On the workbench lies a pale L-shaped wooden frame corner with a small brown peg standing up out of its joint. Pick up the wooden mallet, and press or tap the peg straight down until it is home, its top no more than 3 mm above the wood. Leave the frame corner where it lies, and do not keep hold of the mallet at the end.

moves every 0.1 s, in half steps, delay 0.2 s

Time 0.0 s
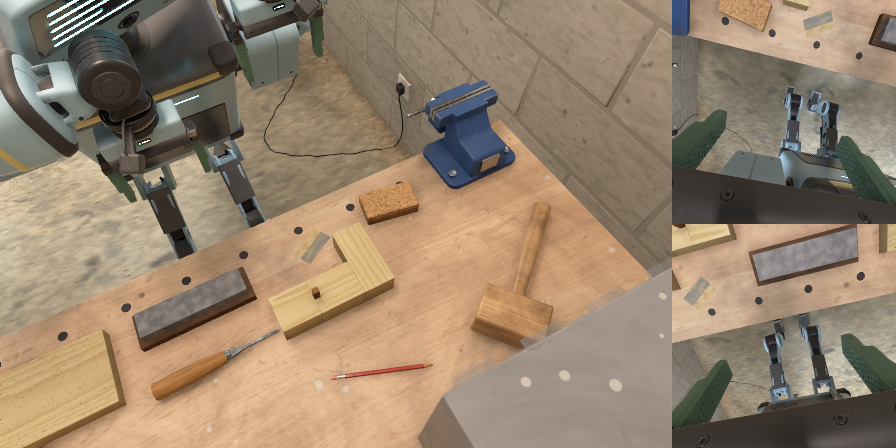C559 R428648359500600500410500457110e358608331 L473630404500600499410500456110e519598462

hold
Le494492508
Le482482521
Le471474529
Le467472531
Le465470531
Le463472530
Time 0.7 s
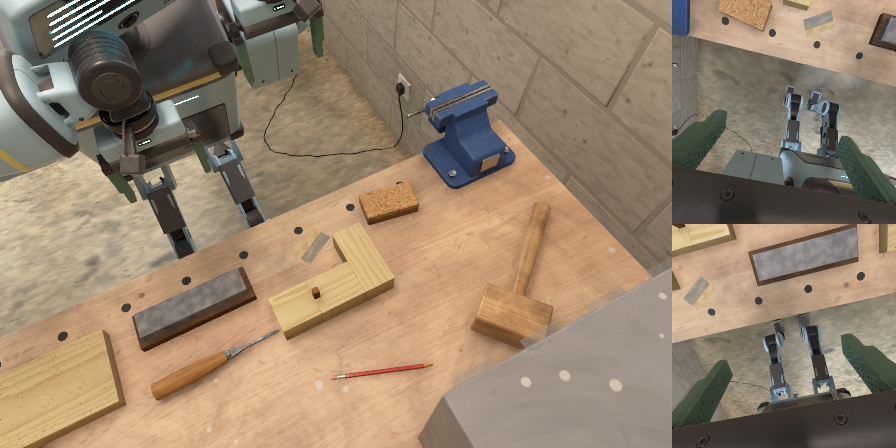C559 R428648359500600500410500457110e358608331 L473630404500600499410500456110e514593467

Le461472529
Le457472528
L502498501e454472528
Le451472526
Le448472524
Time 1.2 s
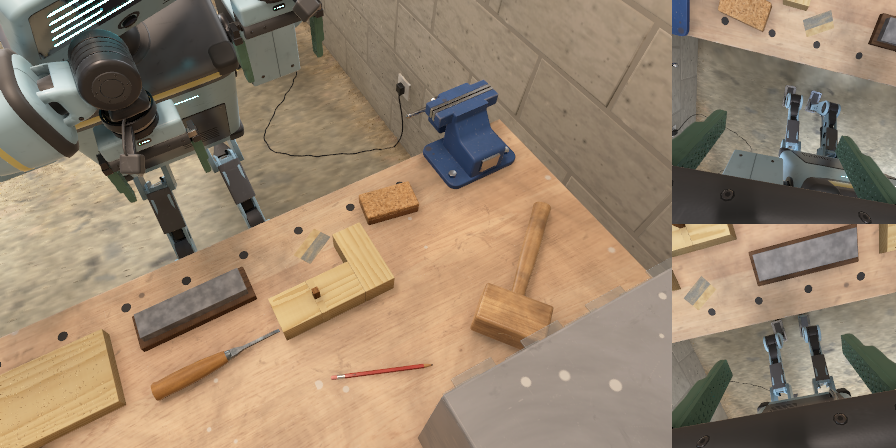C559 R428648359500600500410500457110e358608331 L473630404500600499410500456110e505587473

L500500500498500499485e445474521
L514512498494500498500e479494519
L536530494486498495500e535526516
L560548492480498493500e575556520
L576560489476498489500e576568531
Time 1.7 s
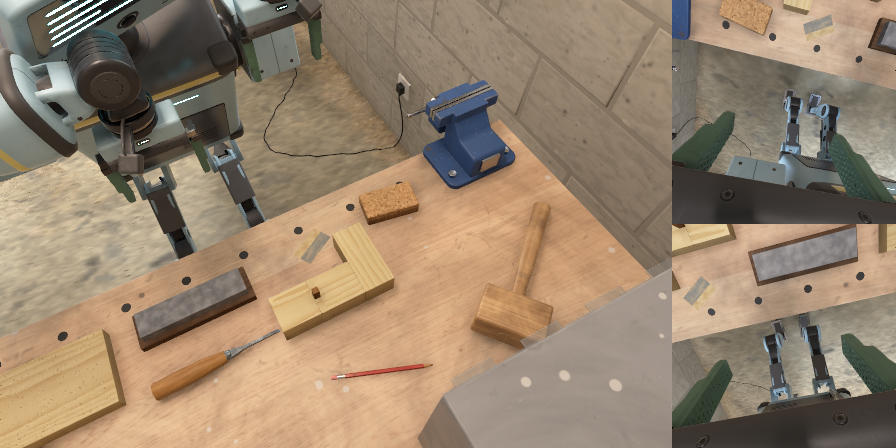C559 R427648359500600500410500457110e358608331 L475632404501600497410500456095e494581479

L583564489471496489500
L583564489469496487500
L584564490469496487500e553586546
L584566490471496486500e547594547
L573556492474498488500e543598536
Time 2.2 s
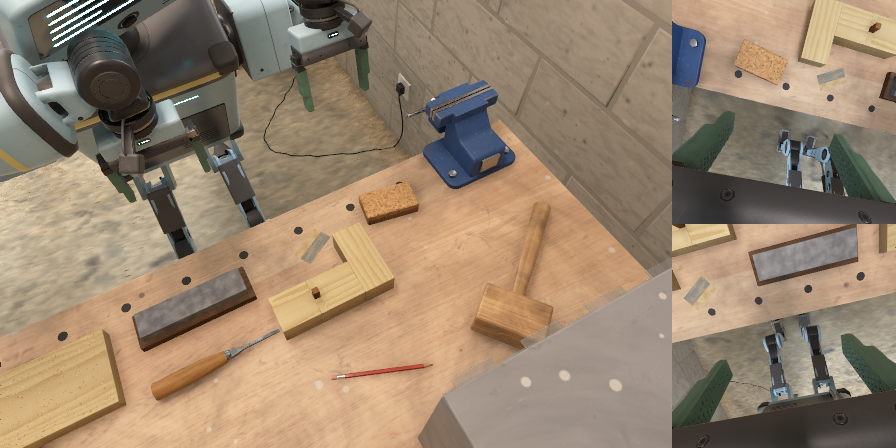C559 R428648359500600500410500457110e358608331 L498650401512594469411496454095e515604490

L555542493480498490500
L545532493484498491500
L541532495486498492500e522580514
L551536485485496494500e516568509
L565546469485492494500
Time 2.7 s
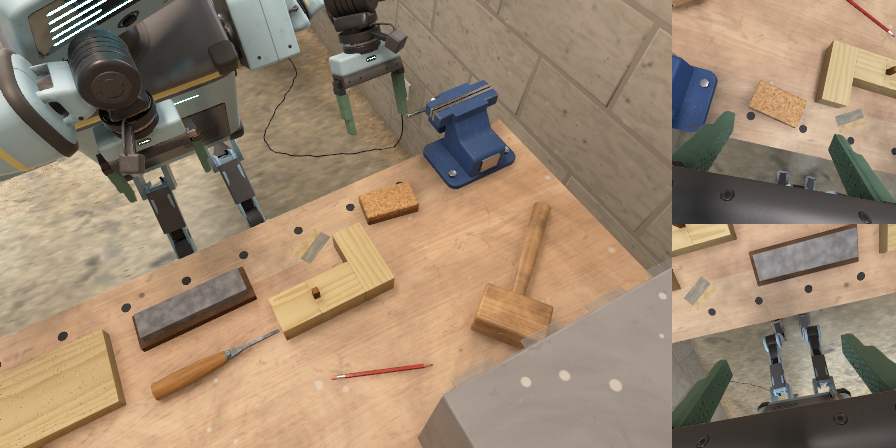C559 R428648359500600500410500457110e358608331 L512661398519586453412495454095e523624496

L562544459490490497500
L542528459497490500500
L528516461502490501500
L526514465502490501500e544626416
L528516461502488504500e532622409
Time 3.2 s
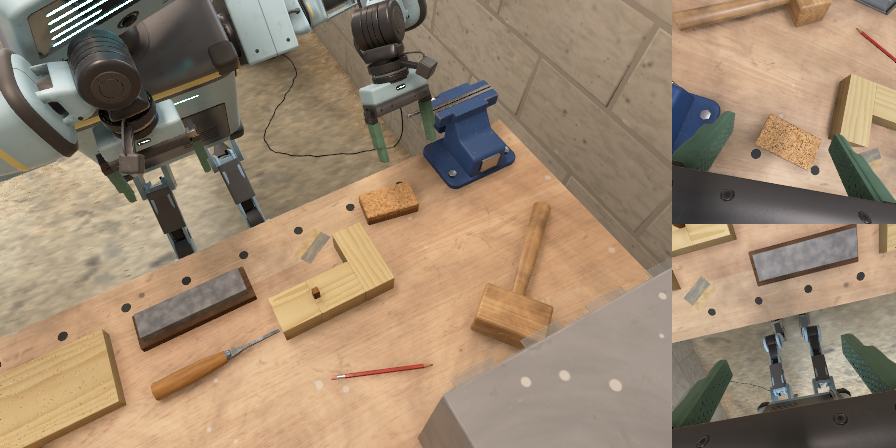C559 R428648359500600500410500457110e358608331 L526670388524582448415492448095e532644489

L530516445505486506500e524596393
L535516429508482506500e516572380
L539518417510480507500
L542522412508480509500
L544524410508480509500e494512396
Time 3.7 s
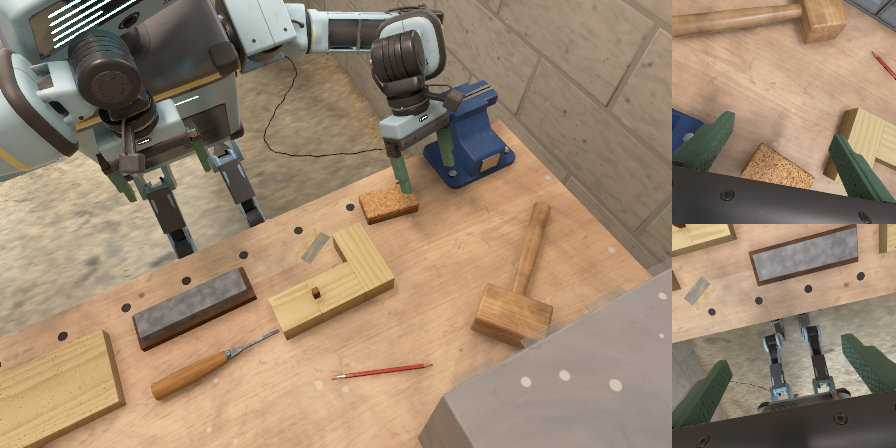C559 R428648359500600500410500457110e358608331 L535674372526586456424490436095e537668460

L545522412510478507500e491494404
L547518413510478507500
L500500500500500500500
L508506499
hold
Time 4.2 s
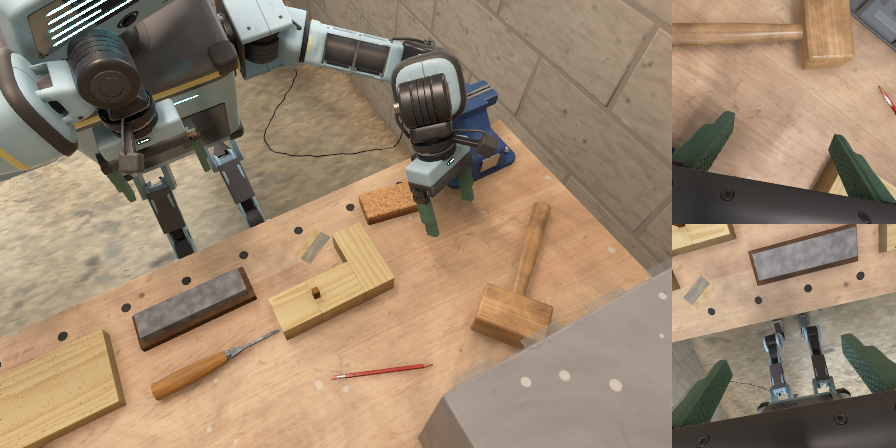C559 R427648360500600500410500457110e358608331 L541677359526589463432490428095e536669444

hold
L501502498
hold
Le504486508
Le508470516
Le509462522
Le509458522
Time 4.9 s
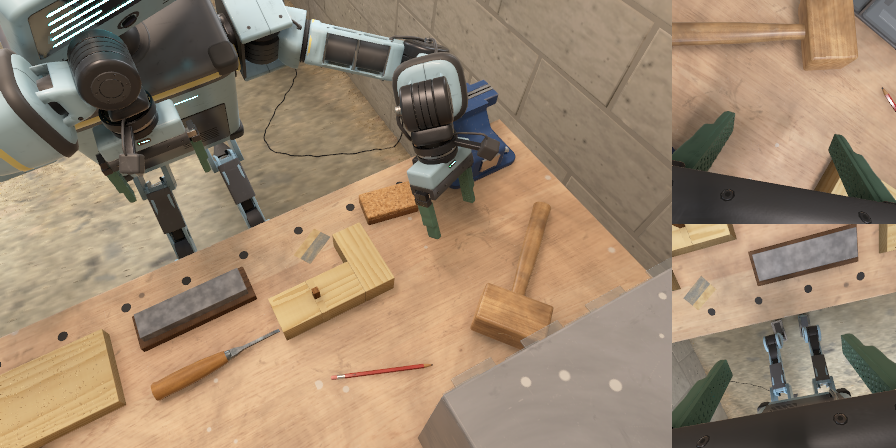C559 R428648359500600500410500457110e358608331 L542678358526589464432491427095e537666446

Le507460520
L502500501e505464516
Le504464515
Le502466514
Le502468511
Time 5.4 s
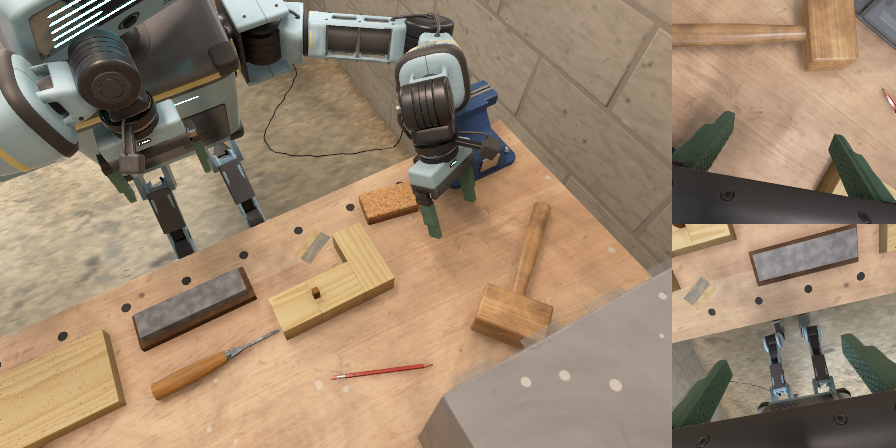C559 R428648359500600500410500457110e358608331 L542678359526589464432491427095e538658449

Le501468508
Le501468513
Le500468510
Le500464510
Re500498500 Le498466509
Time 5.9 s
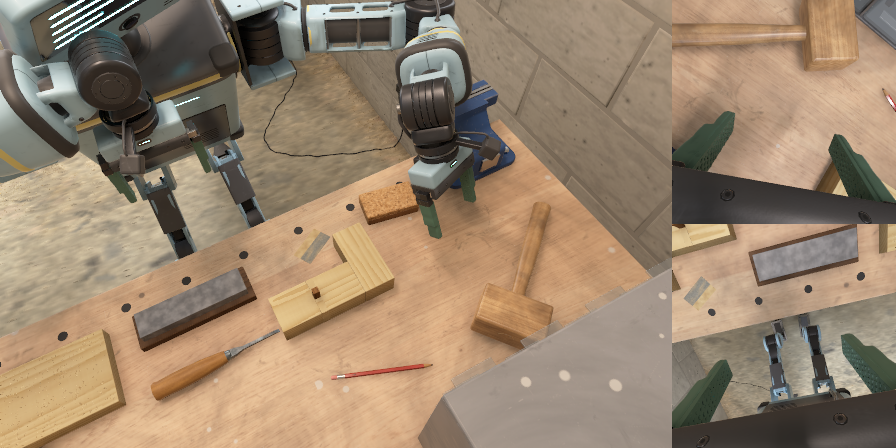C559 R428648359500600500410500457110e358608331 L542678359526590464432491427095e539648453

Le498472509
Le496472505
Le495464506
Le495466506
Le495472504
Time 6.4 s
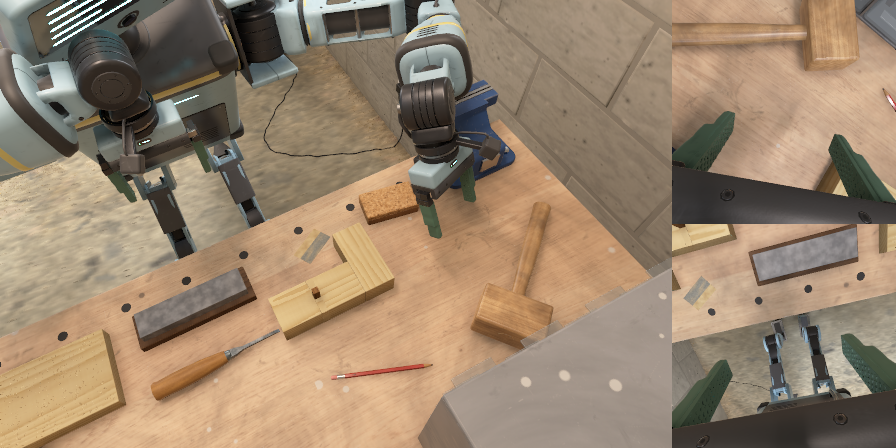C559 R428648359500600500410500457110e358607331 L542678358526589464432491427095e538639454

L501498498e494468505
L502500501499500502500e492466504
Le492466504
L500500500e490462500
Le491470498
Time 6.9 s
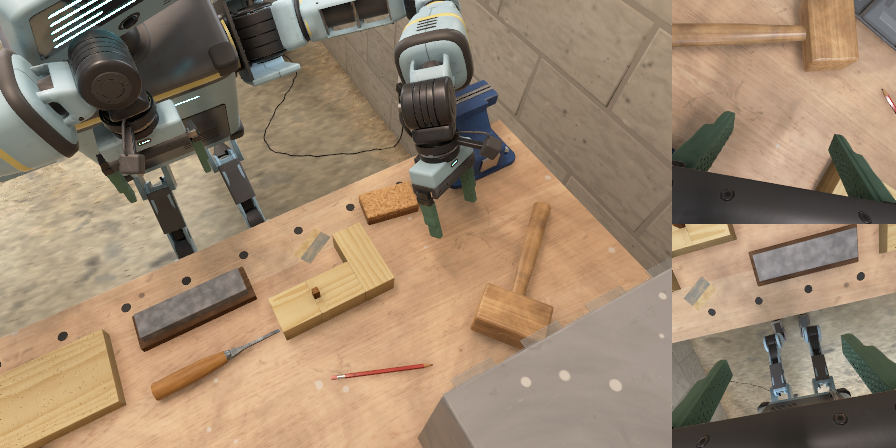C559 R428648359500600500410500457110e358608331 L542678359526590464432490427095e536632455

hold
hold
hold
hold
L508504479502494501500e500502473
L519508454503488502500e500510446
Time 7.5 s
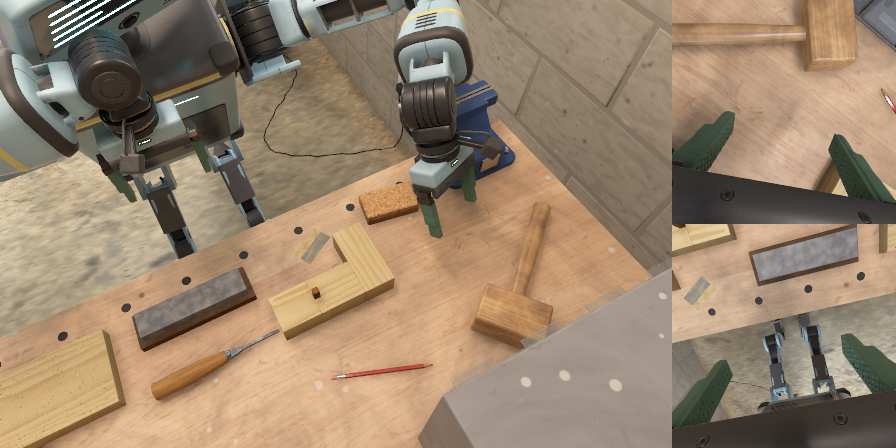C559 R428648359500600500410500457110e358608331 L542678359526590464432490427095e535627455

L529514434503484502500e497514423
L531518424505482504500e488506409
L532516419505480504500e478498399
L532514419505480504500e470502396
L529514427503482502500e468510405
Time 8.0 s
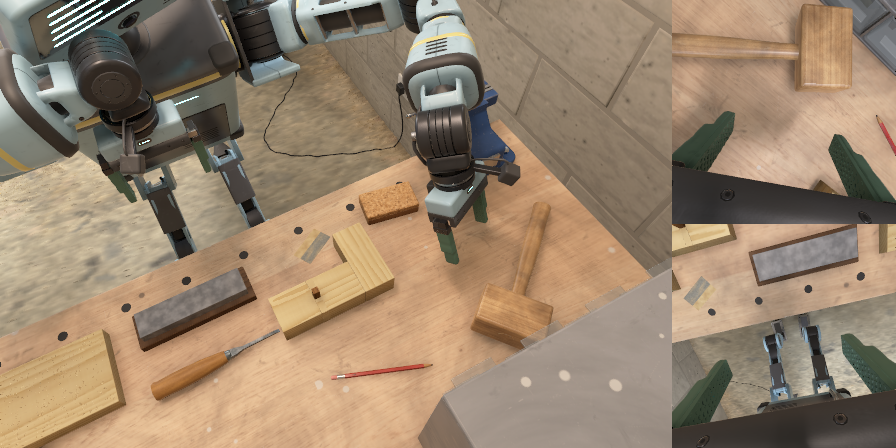C559 R428648359500600500410500457110e358607331 L548681344527592471442491419095e532628434

L526512437503484502500e466512415
L521508451502488501500
L516506462502490501500
L509502477
hold
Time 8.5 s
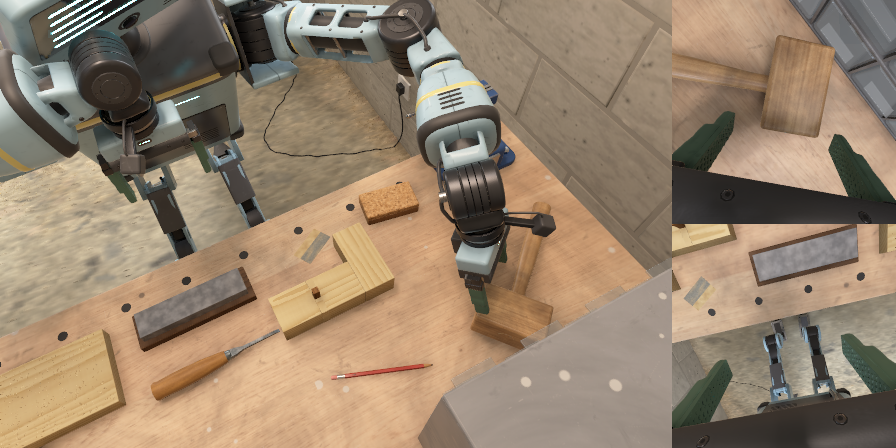C559 R428648359500600500410500457110e358608331 L555685327528594478455493411095e524631413

hold
hold
L517514490
L533532482
L534546481
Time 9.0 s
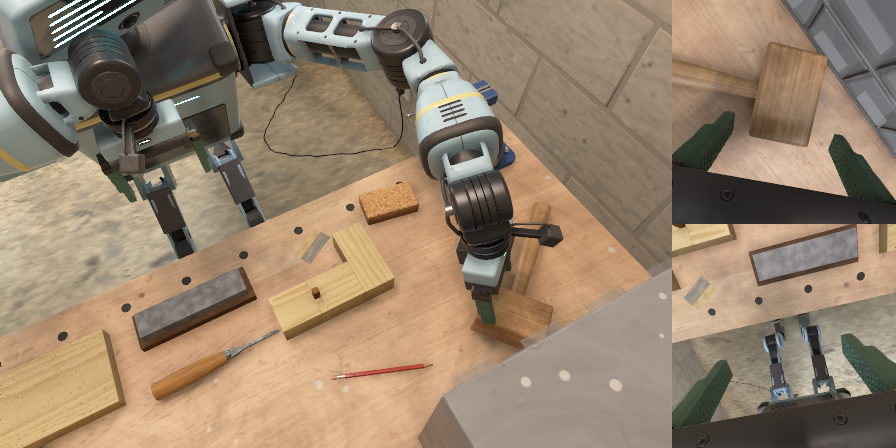C559 R428648359500600500410500457110e358608331 L555685325528594479457493410095e523632412

L526546485
L516540492
L508530496
L504516498
hold
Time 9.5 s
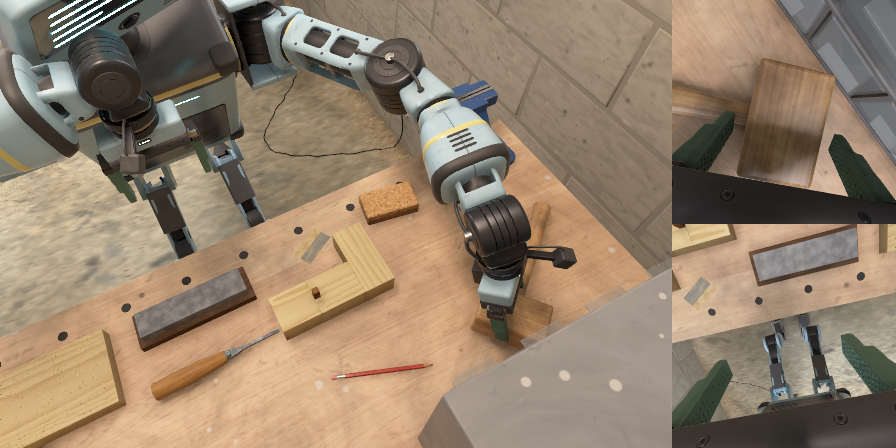C559 R428648359500600500410500457110e358608331 L563696320528594479457493410095e520641404

hold
hold
L500502500
L500506500
L500506500
hold
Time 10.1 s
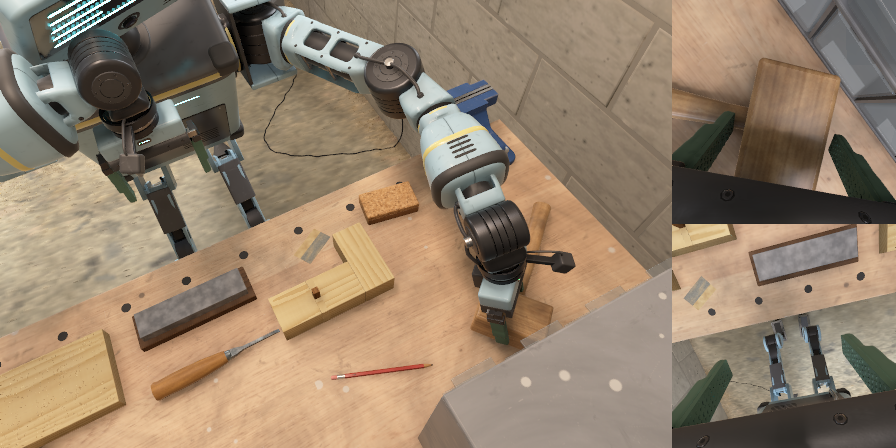C559 R428648359500600500410500457110e358608331 L563698320528594479457492410095e520642404

hold
L500504500500500500460
L500504500500500500460
L498504499500502500460
L502504501500500500460
L502504501499500502490
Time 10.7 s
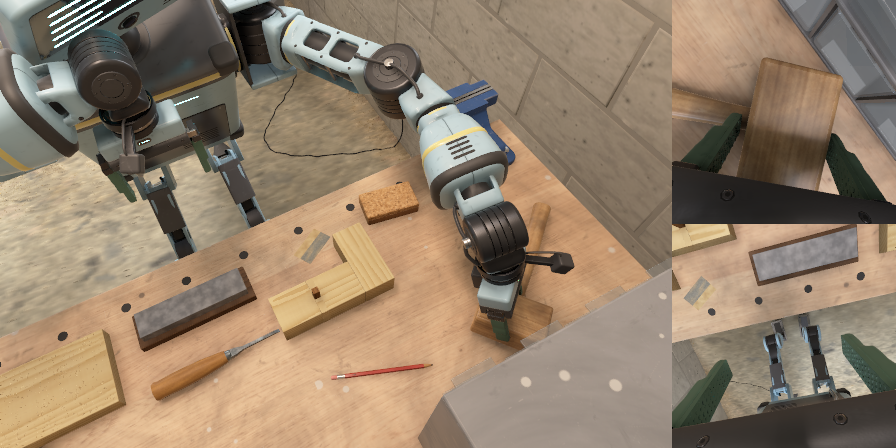C559 R428648359500600500410500457110e358608331 L563698320528594479457493410075e519642404

L502504501499500502490
L496490505500500500490
L489466512
L481434519
L472408524
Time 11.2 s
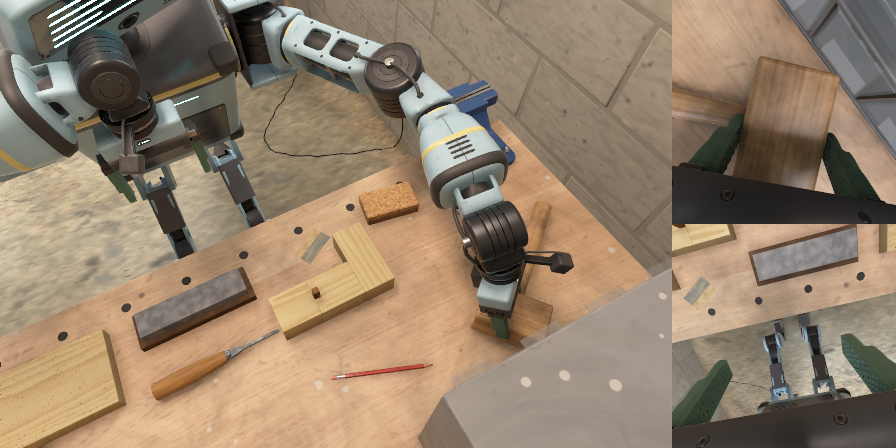C559 R428648359500600500410500457110e358608331 L562698321528594479456493410075e520641405

L459406525
L442418522
L422444515e500450527
L405468507503498500500
L394488502504498498500
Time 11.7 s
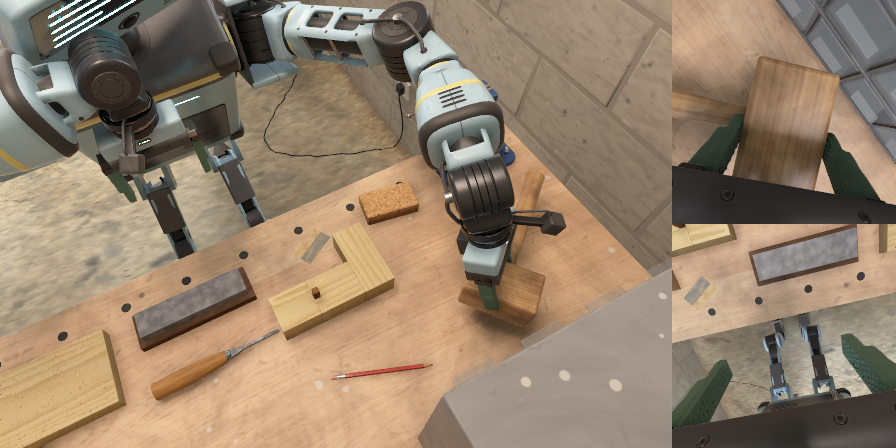C559 R428648359500600500410500457110e358608331 L551676327528593479457493410075e524626416

L392496498504500498500
L394498499
L394498499504502498500
L392496498e470476473
L392496498504500498500e464472471
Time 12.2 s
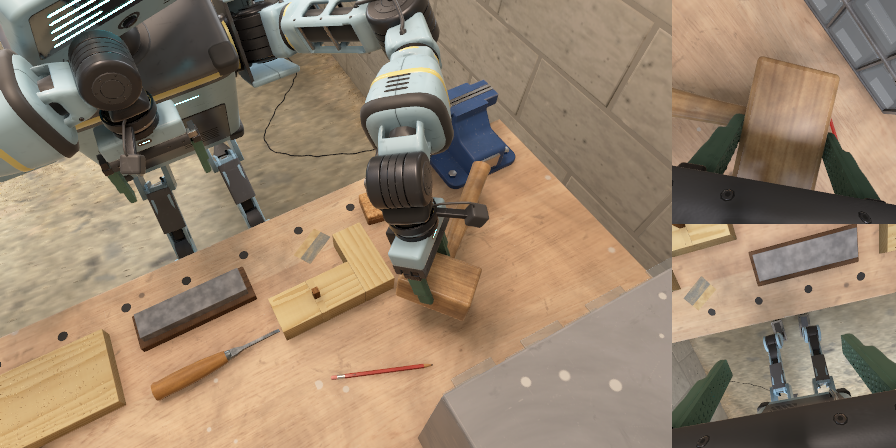C559 R428648359500600500410500457110e358608331 L526674328529594481458495410075e521621415

L394498499
L396498500504500498500
L403496500
L410498501503500500500
L424498499503500500500
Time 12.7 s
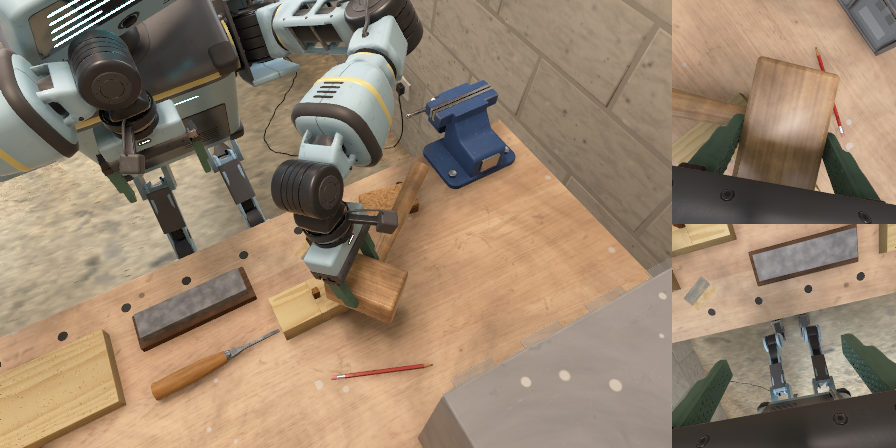C559 R428648359500600500410500457110e358608331 L498674328531594483458498409075e512615407

L441498499
L463498500
L483498503
hold
L500496500501500498500
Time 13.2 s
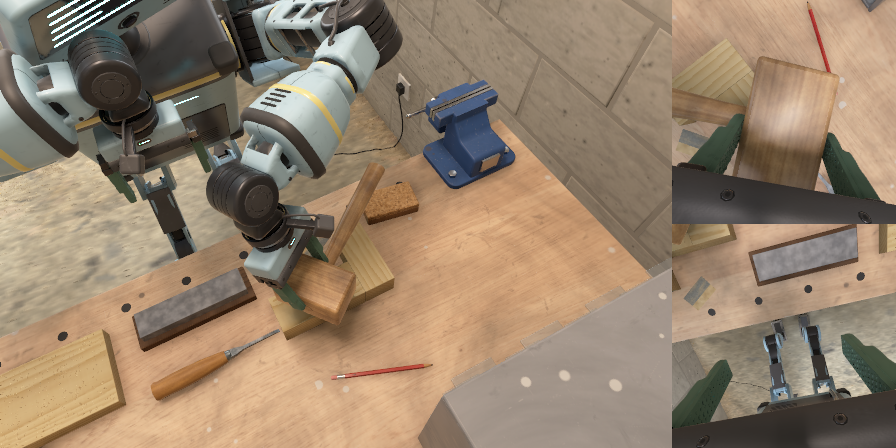C559 R428648359500600500410500457110e358608331 L479674328531594485458499409075e504613400

Le493492500
hold
hold
hold
L500520500501500498500
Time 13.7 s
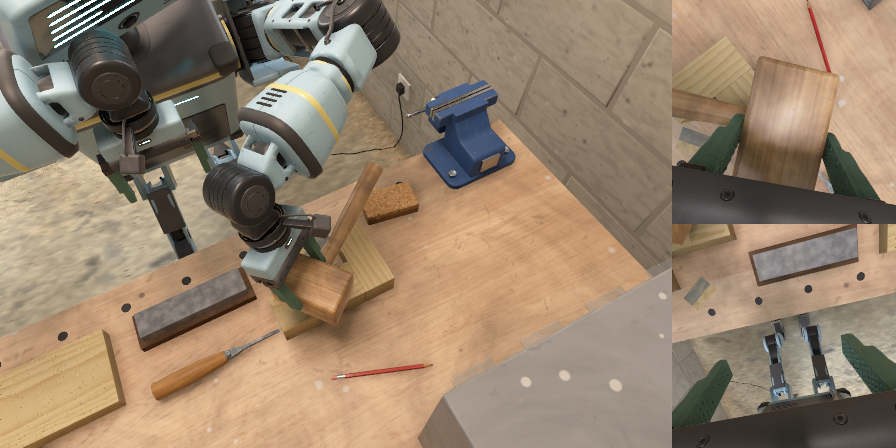C559 R428648359500600500410500457110e358608331 L479674328531594485458499409075e504612400

L497542500
L497544500
L500528500502500497500
L499514502
L499508502
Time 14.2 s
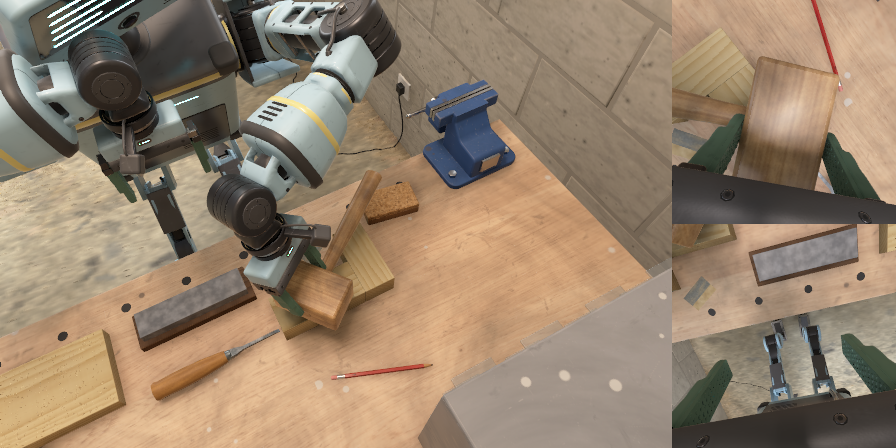C559 R428648359500600500410500457110e358608331 L479681327532594485458500409075e504616399

hold
hold
L500414500
L500352500e481440526
L500466500e497482510
